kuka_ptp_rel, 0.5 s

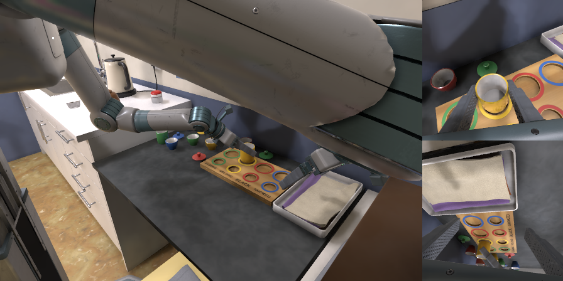R joints 62 39 -90 71 -66 50 103, 650 -181 913, 0 60 -80, -100 0 0, 128. L joints 13 13 -38 92 -15 -57 46, 662 124 851, 75 0 -66, 0 -100 0, 56. Torso joints 920. Base. Camera 187 -599 1331, 36 82 -45, 91 -42 -4

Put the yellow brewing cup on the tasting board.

L: PTP_REL {A1 -0.16, A2 -0.34, A3 0.01, A4 -1.59, A5 -0.64, A6 1.45, A7 0.48}
L: GRIP(52.5)
